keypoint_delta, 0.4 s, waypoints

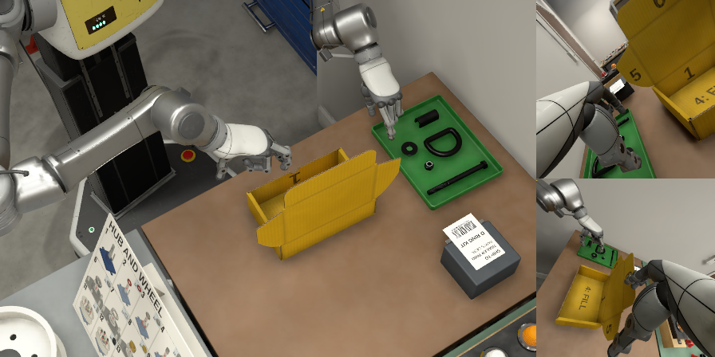R -102 1319 861, 0 100 0, 99 0 16, 104, tips 9 -10 133, 26 112 135, 7 113 135, -11 43 72. L 175 1524 1099, 10 97 -23, -43 25 87, 53, tips 11 -2 134, 16 -96 135, 6 -47 80, -11 -43 71. Base. Camera 1646, -4 85 53, 100 5 0

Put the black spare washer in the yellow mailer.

R499500501501499499501499499t500500500i500500500m499500500 L580552476483490534473525573t504483488i500511490m500500500r500500500 B500500500
